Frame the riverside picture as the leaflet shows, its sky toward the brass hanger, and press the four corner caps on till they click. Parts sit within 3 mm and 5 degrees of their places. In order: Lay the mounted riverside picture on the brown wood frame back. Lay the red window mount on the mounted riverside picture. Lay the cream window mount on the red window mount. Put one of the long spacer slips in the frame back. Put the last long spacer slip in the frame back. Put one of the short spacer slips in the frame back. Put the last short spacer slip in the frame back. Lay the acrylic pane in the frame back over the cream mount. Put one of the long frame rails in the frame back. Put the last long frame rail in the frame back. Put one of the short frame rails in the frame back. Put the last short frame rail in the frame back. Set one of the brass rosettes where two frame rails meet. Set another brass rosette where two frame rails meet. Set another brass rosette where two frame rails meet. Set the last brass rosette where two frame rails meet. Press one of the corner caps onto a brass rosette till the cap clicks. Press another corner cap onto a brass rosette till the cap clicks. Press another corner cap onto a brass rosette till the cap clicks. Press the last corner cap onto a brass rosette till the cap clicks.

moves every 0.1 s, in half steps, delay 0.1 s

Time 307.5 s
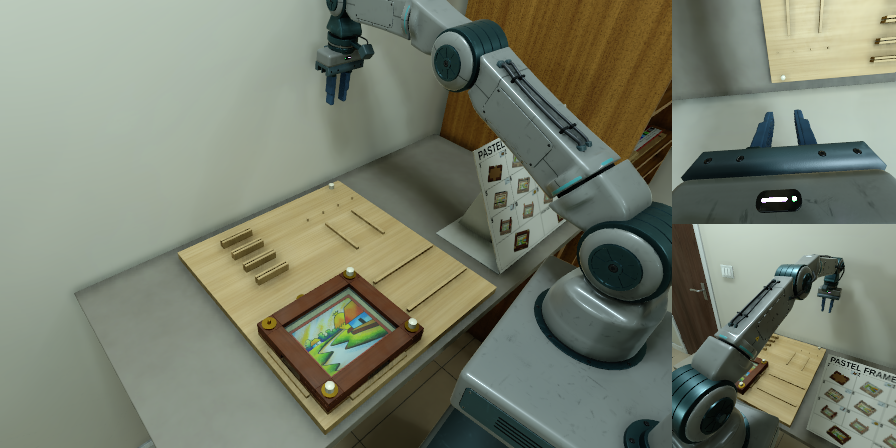C539 R508617507495600506424500435029e559557430

R500584500
R500584500
R501584503
R502584501
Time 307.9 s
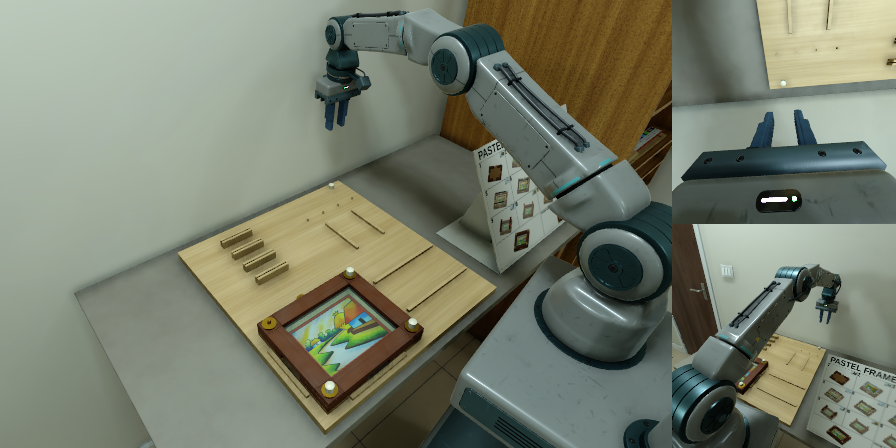C539 R508632507495600506424500435029e558558430

R502584501
R500584500
R500584500
R500586500
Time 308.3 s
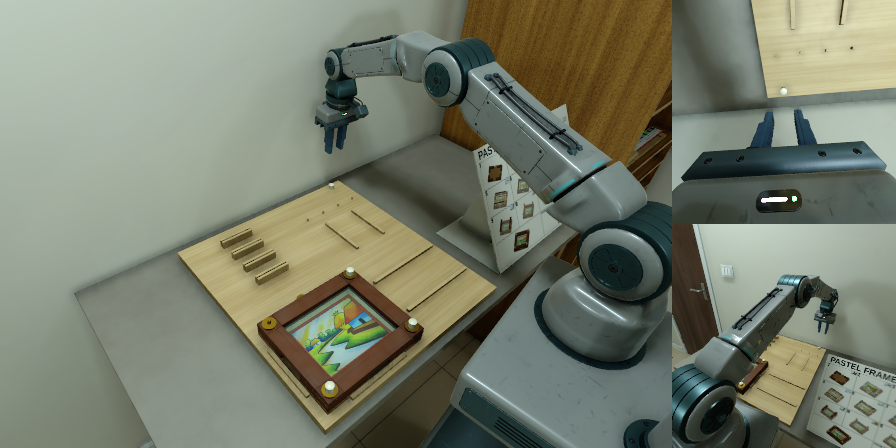C539 R508649507495600506424500434029e557564432

R500584500
R500580500
R500566500
R500546500
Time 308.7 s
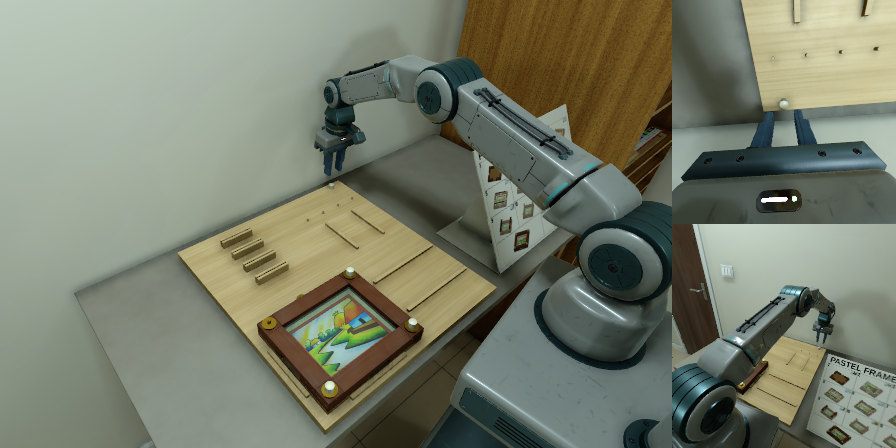C539 R508667507495600505424500434029e555575435

R500522500
hold
hold
hold
hold
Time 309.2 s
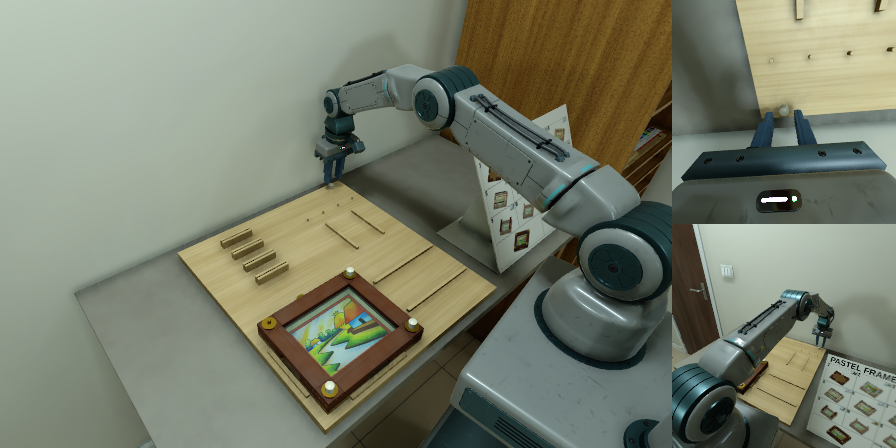C539 R508670507495600506424500434029e555577435

R499506502
R499514502501502498500
R499524502
R497528501
R499524502
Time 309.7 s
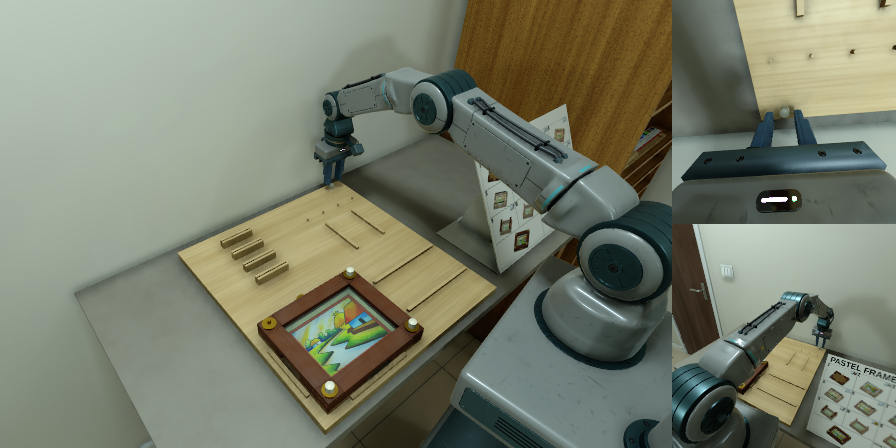C539 R508672507496600506424501435029e554579435

R499518502
R499510502
hold
hold
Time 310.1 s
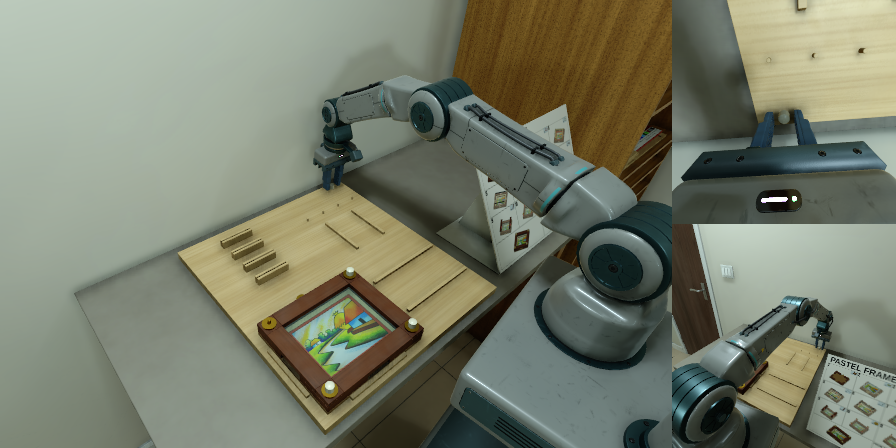C539 R507676507496600506424501435029e554583436

hold
hold
R500500500502500501471
hold
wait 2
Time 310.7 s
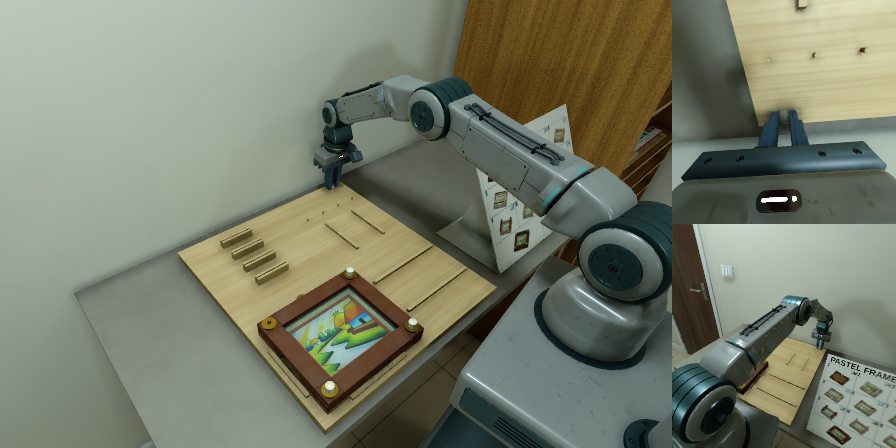C539 R507676507495600507424501435015e554582436

R501492498
R501478496
R500470493
R499476487
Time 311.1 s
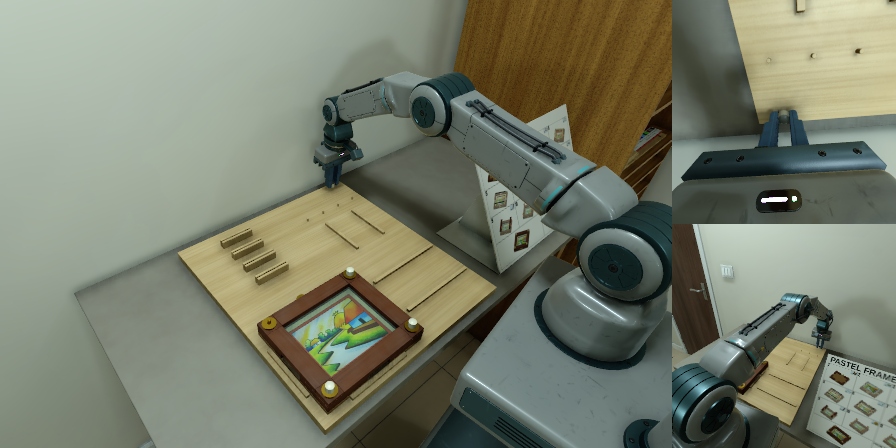C539 R507674507495600507424501435015e554580435

R495478478
R492474461
R489470457
R491480463
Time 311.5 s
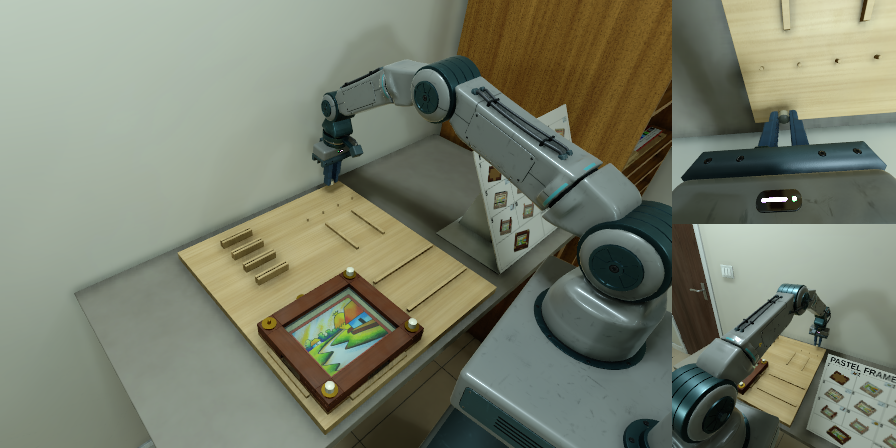C539 R506669501495600507424501435015e553572433

R492492461498500499500
R485494442
R477490411
R470488388
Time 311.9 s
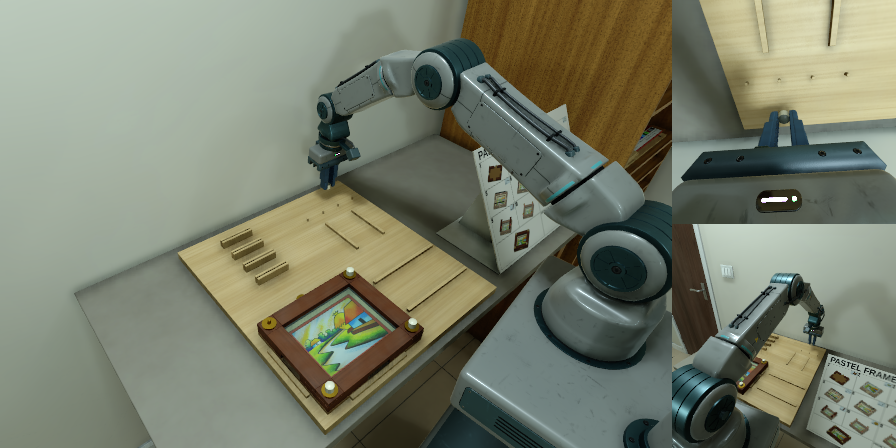C539 R504666491495600507424501435015e551564428

R470488373499500502500
R470488371
R470486371
R468486369
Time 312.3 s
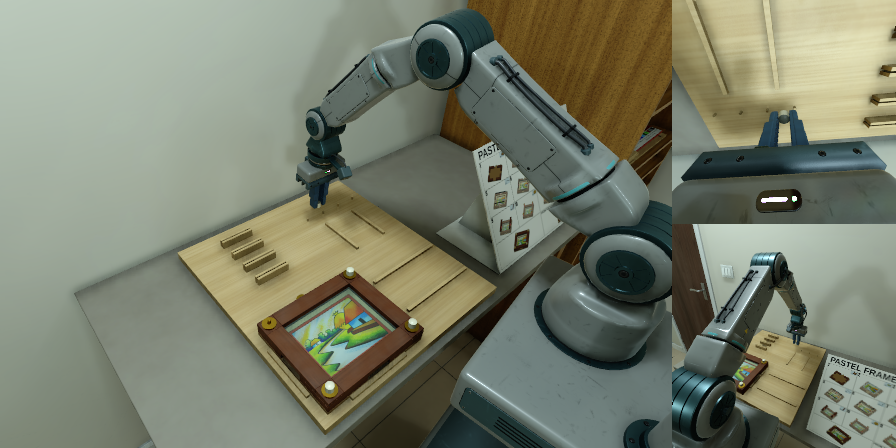C539 R498664466494600507424500435015e547550415

R468488369
R468488369
R468488369
R469488368
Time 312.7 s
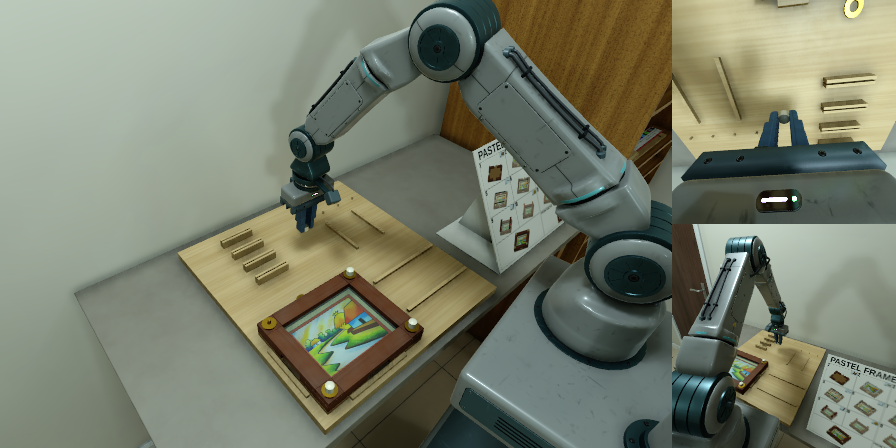C539 R491662440494600507424500435015e543541400

R469488368
R468486369
R467486371
R468488372
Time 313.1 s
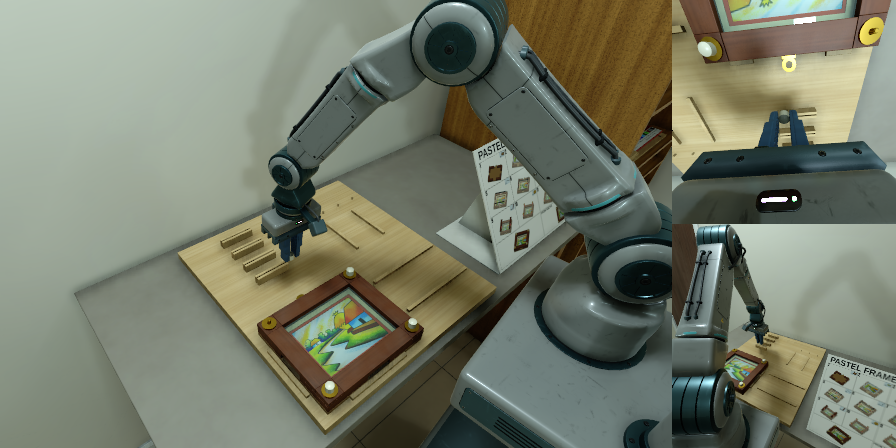C539 R485659413495600507424500435015e540535383

R473490384
R479492408
R485496435497500501500
R491502459
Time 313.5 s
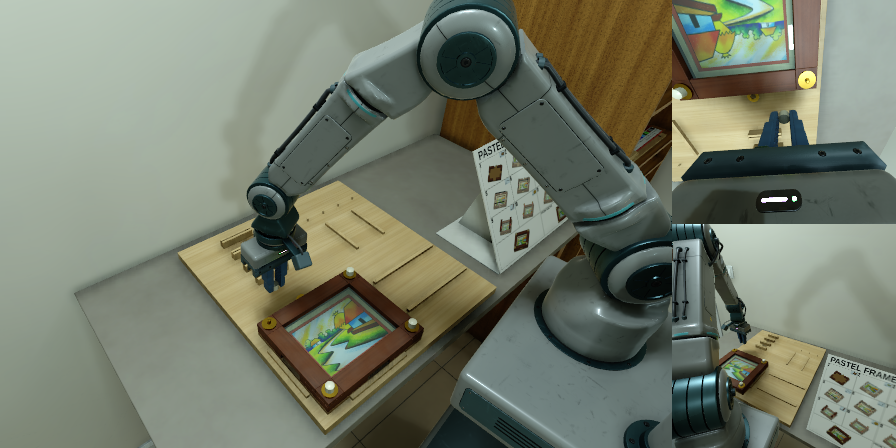C539 R480657392495600507424500435015e538533369

R491510466
R488520459
R488522459
R493518474
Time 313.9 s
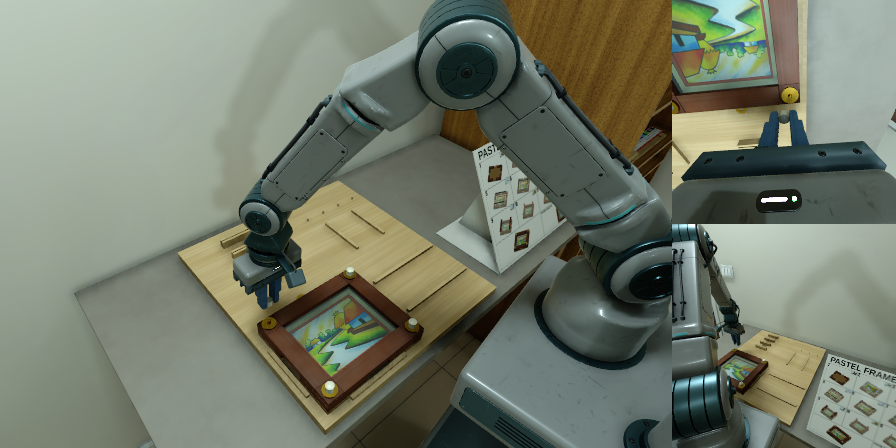C539 R478660383495600506424500435015e537535364

R498512489
hold
hold
hold
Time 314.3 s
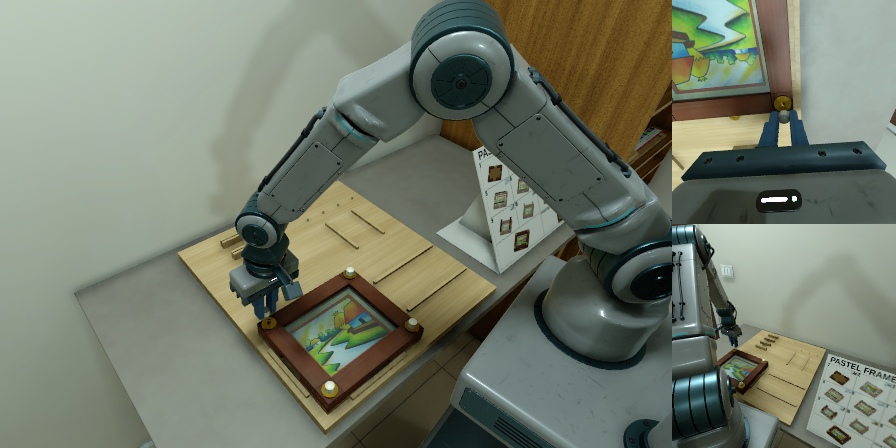C539 R477662381494600506424499435015e535536362

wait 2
R506502499501498498500
R508504495
R509506494
R507506493
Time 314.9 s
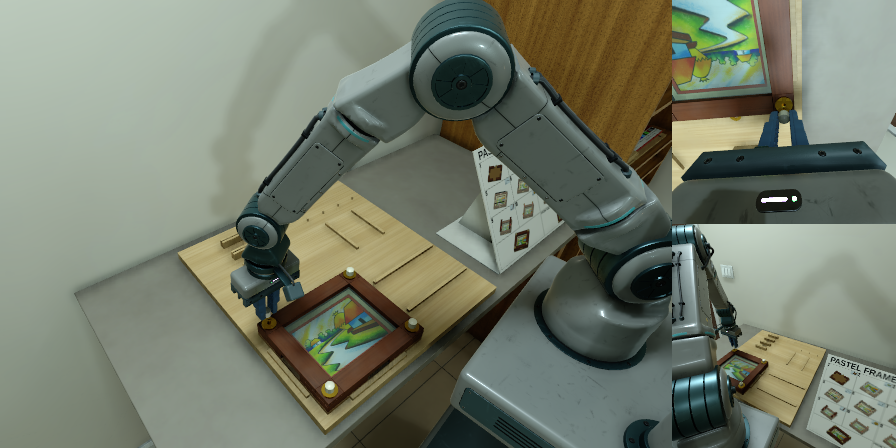C539 R478662381495600506425500434015e535536362

R506506494
R502506497
R501508498
R500510500
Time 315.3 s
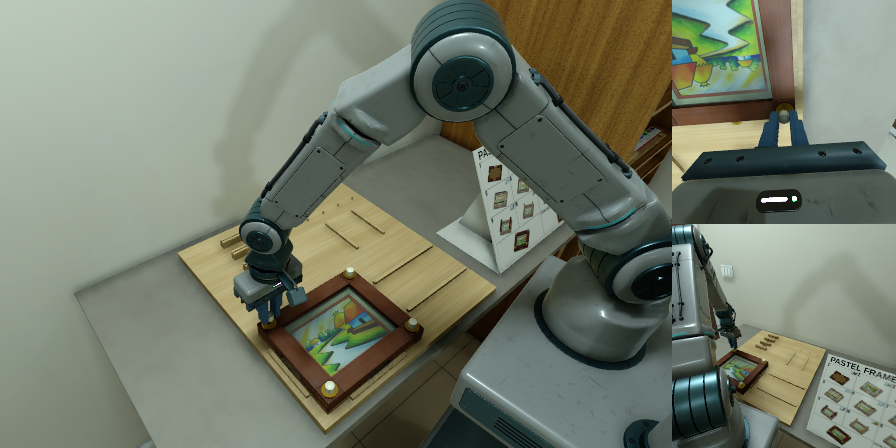C539 R479663380495600506425500434015e535536361

R500512500
R500516500
R500516500
R502516501
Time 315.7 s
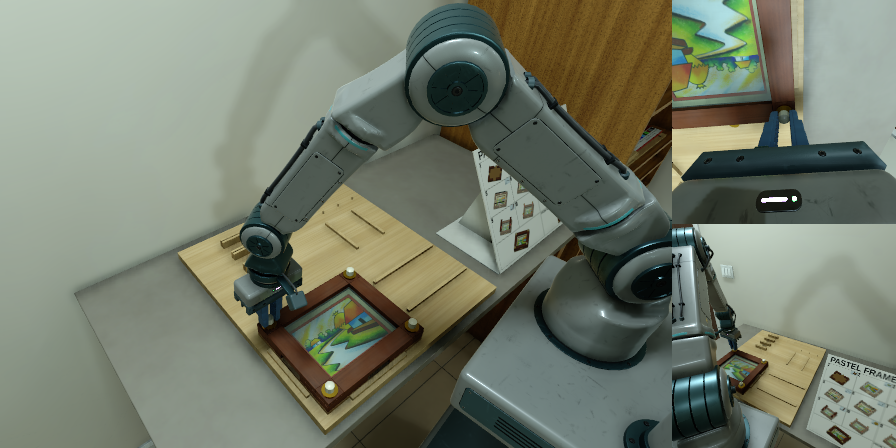C539 R479666380495600506425500434015e534538362

hold
hold
R502506501
R502502501
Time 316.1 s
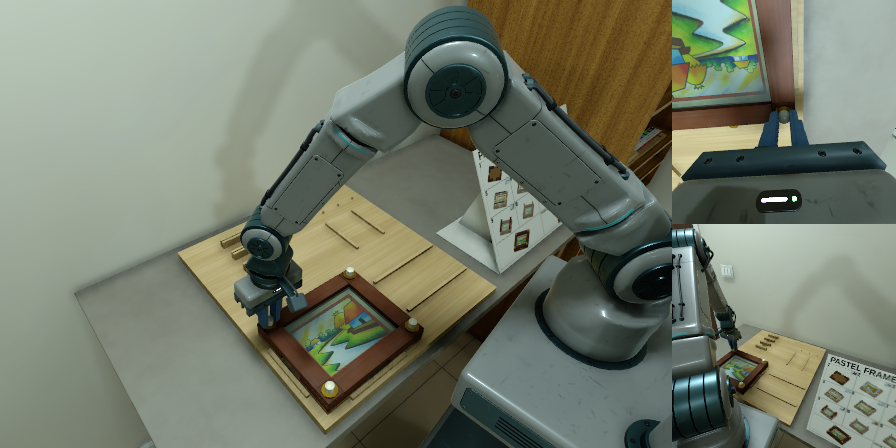C539 R479666380495600506425500434015e534538362

R502500501
hold
hold
R502500501498500499535
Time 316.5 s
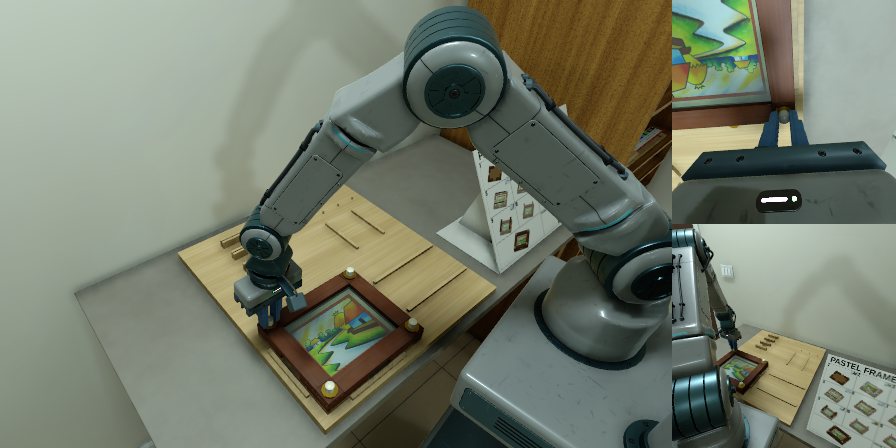C539 R479666380495600506425500434015e534538361

hold
hold
hold
R498492499
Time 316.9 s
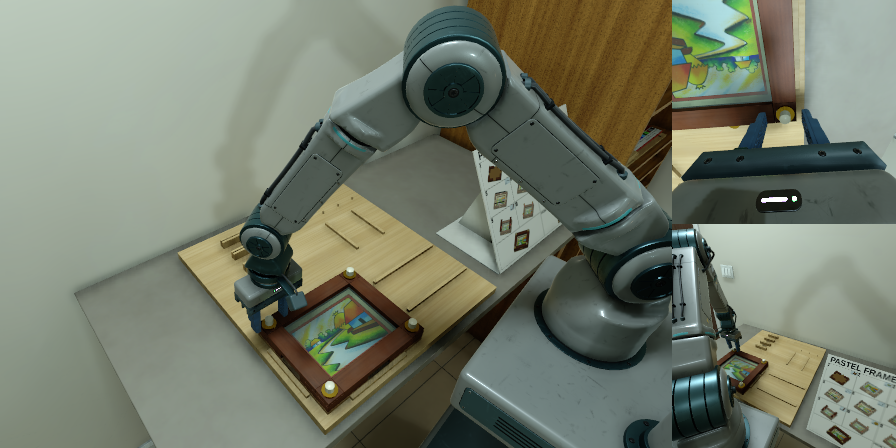C539 R479666380496600506425500434050e534538362

R500478500
R506454499
R516430498
R530408498
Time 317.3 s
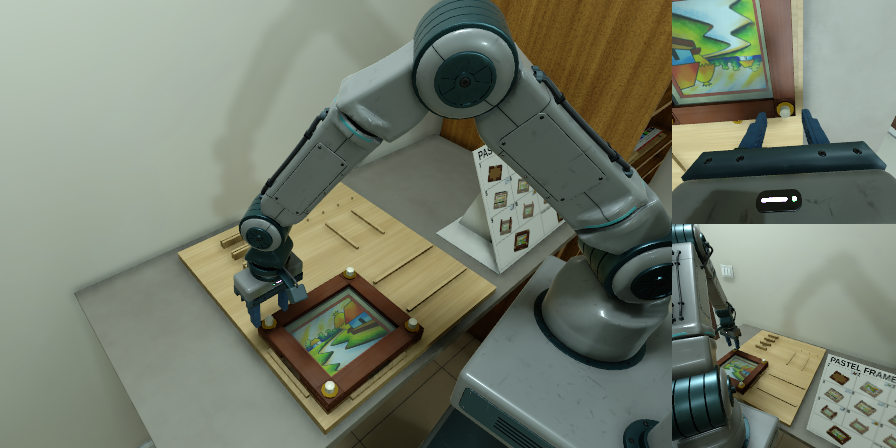C539 R479660380495600506425500434050e536536362

R544394498
R550390497500500500500
R550396497
R540416497
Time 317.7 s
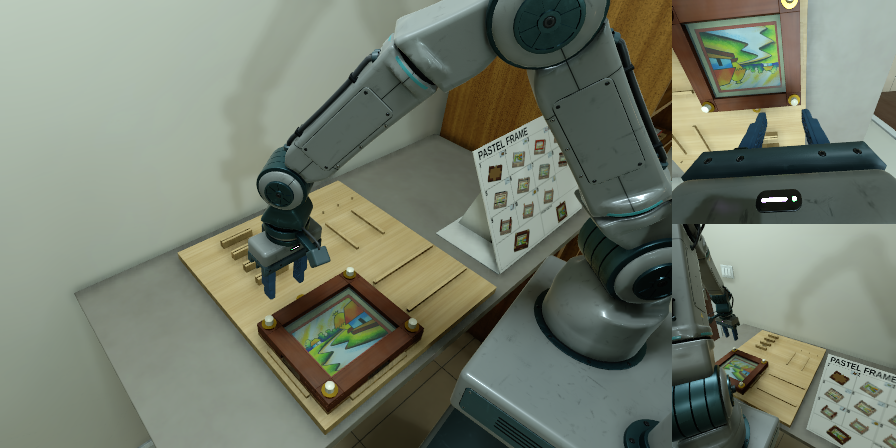C539 R489637379495600506425500434050e555518360

R528444497
R514470500
R507488500
hold
